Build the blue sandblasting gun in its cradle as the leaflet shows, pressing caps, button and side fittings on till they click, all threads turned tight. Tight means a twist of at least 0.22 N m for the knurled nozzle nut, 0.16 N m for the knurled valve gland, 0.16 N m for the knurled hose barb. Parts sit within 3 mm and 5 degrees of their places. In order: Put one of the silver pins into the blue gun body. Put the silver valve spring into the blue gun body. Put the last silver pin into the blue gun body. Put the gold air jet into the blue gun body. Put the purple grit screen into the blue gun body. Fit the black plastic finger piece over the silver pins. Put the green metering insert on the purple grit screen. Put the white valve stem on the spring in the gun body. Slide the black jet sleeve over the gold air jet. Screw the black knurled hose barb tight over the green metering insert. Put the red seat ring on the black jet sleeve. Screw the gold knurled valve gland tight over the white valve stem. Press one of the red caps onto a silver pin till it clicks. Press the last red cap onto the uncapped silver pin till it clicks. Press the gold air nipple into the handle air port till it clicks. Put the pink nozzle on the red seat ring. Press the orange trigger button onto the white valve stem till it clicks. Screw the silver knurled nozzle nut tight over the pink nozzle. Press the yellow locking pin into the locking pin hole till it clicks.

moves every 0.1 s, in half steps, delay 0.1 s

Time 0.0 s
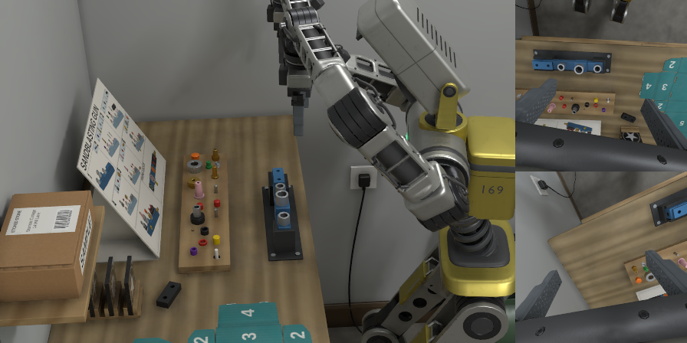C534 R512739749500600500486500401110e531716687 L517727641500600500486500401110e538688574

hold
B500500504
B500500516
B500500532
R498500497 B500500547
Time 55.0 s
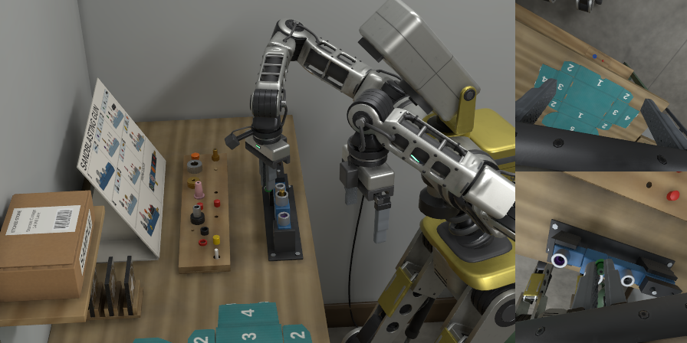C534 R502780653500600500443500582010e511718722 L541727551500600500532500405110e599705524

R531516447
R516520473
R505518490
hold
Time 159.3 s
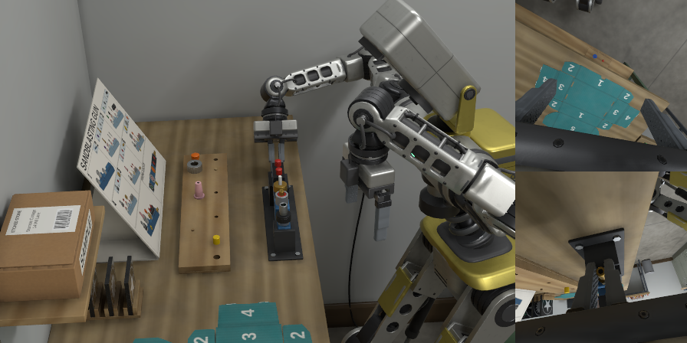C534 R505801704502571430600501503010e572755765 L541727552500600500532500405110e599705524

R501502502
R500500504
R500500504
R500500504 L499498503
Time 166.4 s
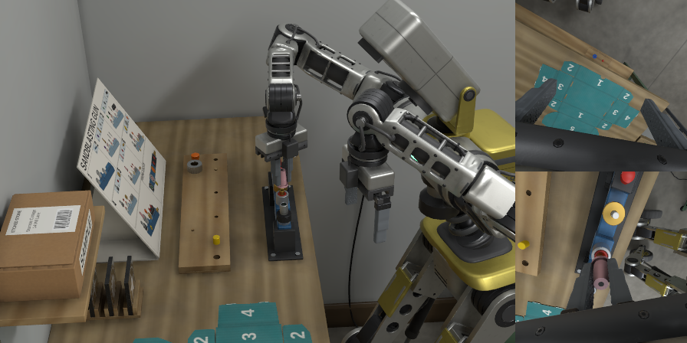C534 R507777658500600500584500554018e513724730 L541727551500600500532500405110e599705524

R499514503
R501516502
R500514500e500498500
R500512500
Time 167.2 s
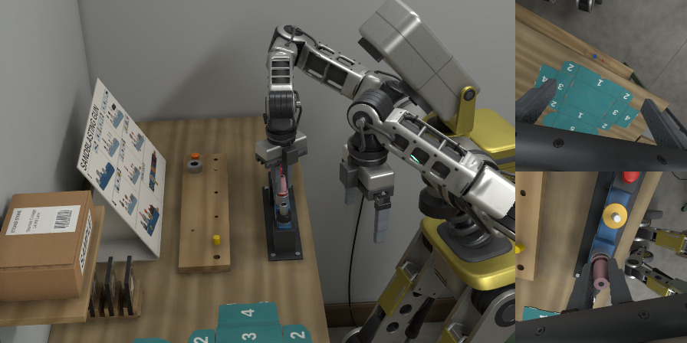C534 R507782658500600500584500554018e513725730 L541727551500600500532500405110e599705524

R500502500
R500506500
R500508500
R500506500500500500510
R500504500500500500507
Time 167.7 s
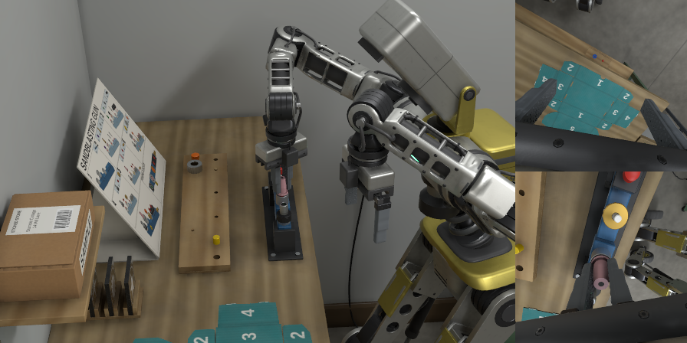C534 R507783658500600500584500554020e513725730 L541727551500600500532500405110e599705524

hold
hold
R500498500
R500488500
R500476500
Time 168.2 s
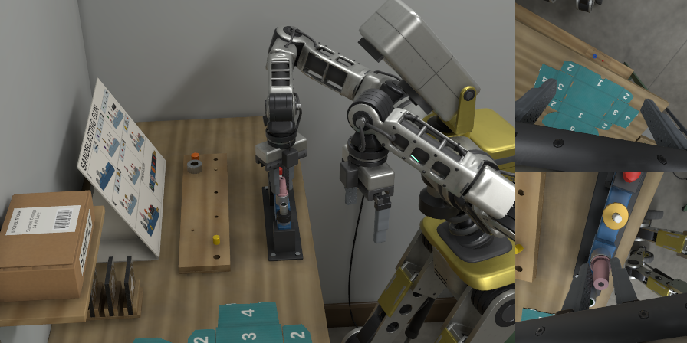C534 R507783658500600500584500554025e513725730 L541727551500600500532500405110e599705524

R500458500
R498444501
R492438510500494500500
R483444522500486500505
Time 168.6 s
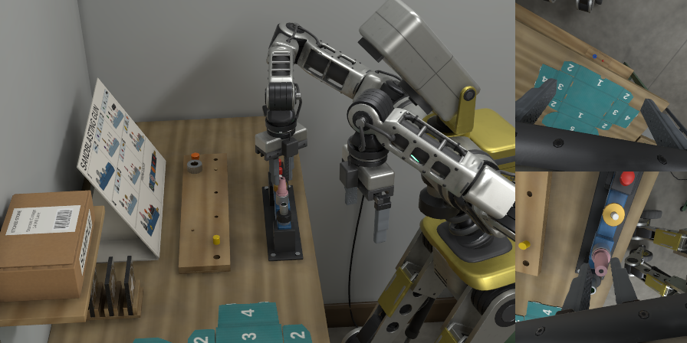C534 R506773658500600500584500554025e515722731 L541727551500600500532500405110e599705524

R470468543500472500500
R455498560500460500500
R443522574500450500500
R438536582502446499500
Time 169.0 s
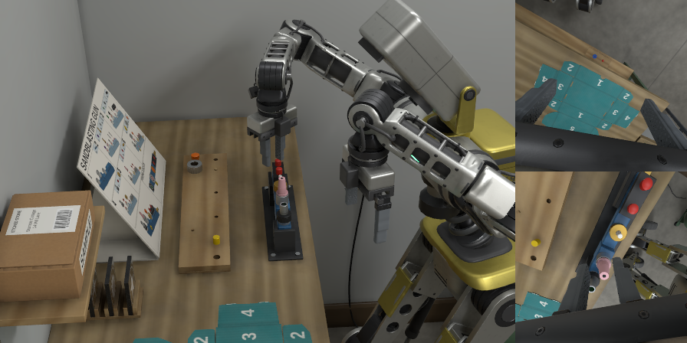C534 R499769668500600499569501572030e519727739 L541727551500600500532500405110e599705524

R436542586500442500500e531538544
R432546591501438502500e532532539
R431546593501436502500
R430546592501436502500
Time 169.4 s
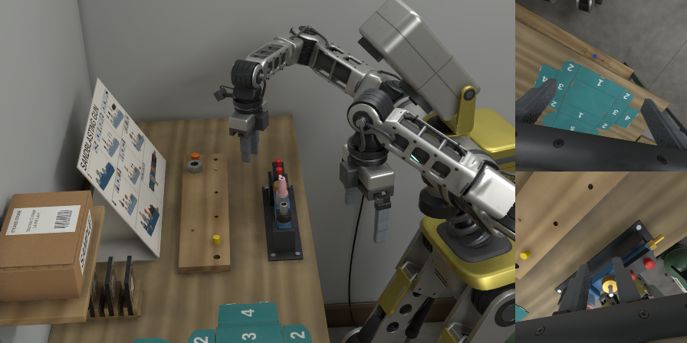C534 R485778687500600500533500594030e525734747 L541727551500600500532500405110e599705524

R433544588501438502500
R436544586501442502500
R434544587500440500500
R431544589500438500500
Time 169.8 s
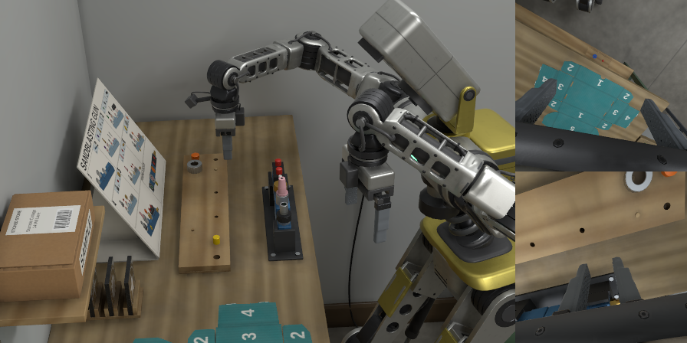C534 R471787706500600500490500599030e528739750 L541727551500600500532500405110e599705524

R429544590501436502500
R433544588499438503500e481500486
R441538575499448503500e480502484
R452528559501458502500e478504481
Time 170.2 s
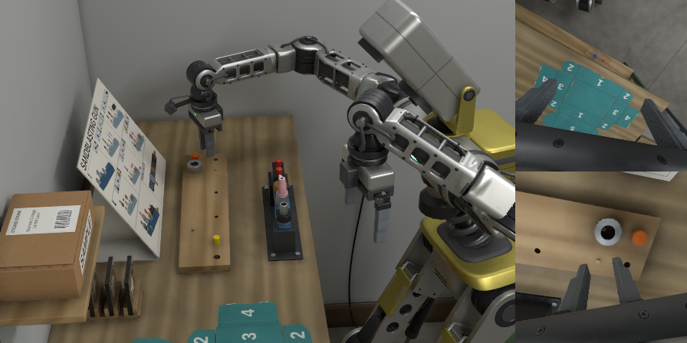C534 R457797725501600499448501586030e524740747 L541727551500600500532500405110e599705524

R467520538501470502500
R479512523501480502500
hold
R497500502
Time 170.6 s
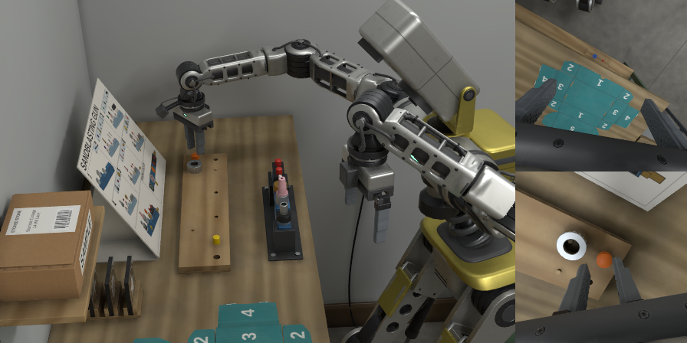C534 R451800733500600500433500574030e521741745 L541727551500600500532500405110e599705524

hold
hold
R499510498
R499520498
R500526500
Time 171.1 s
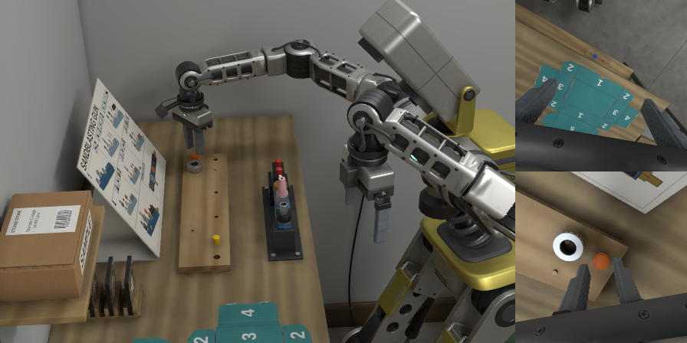C534 R450801733500600500432500574030e521741745 L541727551500600500532500405110e599705524

R500524500
R500518500
R500512500
hold
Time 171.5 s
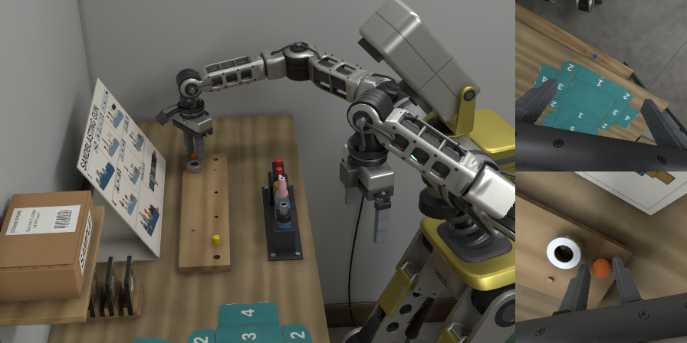C534 R450806733500600500433500574030e521743744 L541727551500600500532500405110e599705524

R500500500500500500479
hold
hold
hold
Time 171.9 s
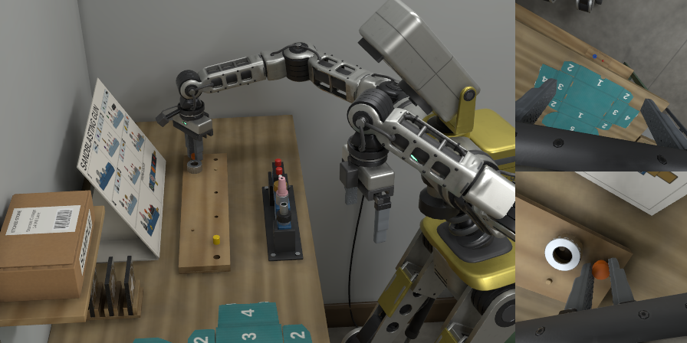C534 R450806733500600500433500574020e521743744 L541727551500600500532500405110e599705524

hold
R500492500
R502482499
R506466494500496500500
R513452487500490500500
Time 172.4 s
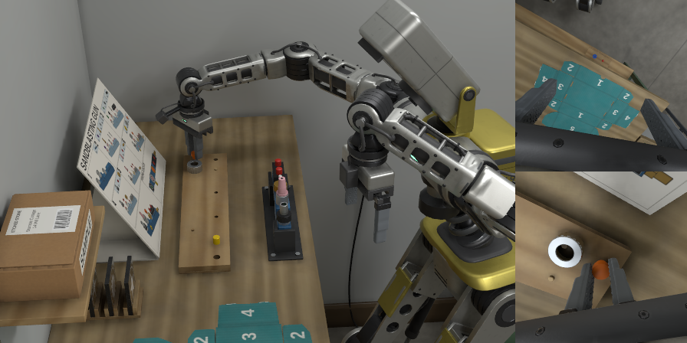C534 R451803732500600500432500573020e522742745 L541727551500600500532500405110e599705524

R528448470500482500500
R544452453499472498500
R561462435499460498500
R574468422499452498500
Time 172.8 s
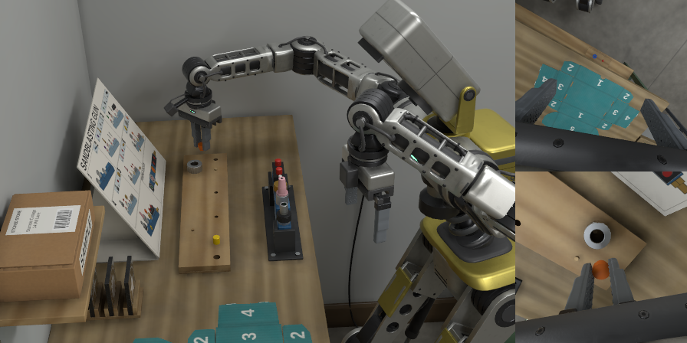C534 R458793725500600500421500562020e525740748 L541727551500600500532500405110e599705524

R579474416500450500500
R577476416499450498500
R575476417499450498500e507488503
R578476417499450498500
